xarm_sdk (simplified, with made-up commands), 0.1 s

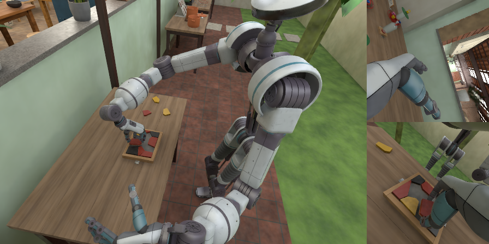R 595 -33 66, 6 0 -100, -100 0 -6, 36, tips 21 19 153, 22 95 155, 9 55 79. L 607 475 347, 59 -80 13, -80 -54 26, 119, tips 21 13 152, 30 -130 154, 6 -130 154. Base. Camera 474 748 949, -14 -72 -68, -99 11 9
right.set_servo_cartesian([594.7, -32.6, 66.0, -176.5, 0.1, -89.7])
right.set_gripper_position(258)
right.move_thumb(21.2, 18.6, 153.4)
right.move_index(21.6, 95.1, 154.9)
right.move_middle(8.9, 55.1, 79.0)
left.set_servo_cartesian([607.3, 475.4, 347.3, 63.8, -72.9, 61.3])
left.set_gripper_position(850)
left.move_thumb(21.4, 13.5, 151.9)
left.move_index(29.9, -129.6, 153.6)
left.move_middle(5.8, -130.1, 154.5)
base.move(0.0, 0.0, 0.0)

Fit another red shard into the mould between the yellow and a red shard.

right.set_servo_cartesian([595.5, -33.4, 64.4, -176.3, -0.6, -90.2])
right.set_gripper_position(149)
right.move_thumb(21.4, 26.3, 152.4)
right.move_index(22.4, 87.4, 153.8)
right.move_middle(8.9, 55.1, 78.9)
left.set_servo_cartesian([607.2, 476.0, 346.7, 63.8, -72.9, 61.3])
base.move(0.0, 0.2, 0.0)
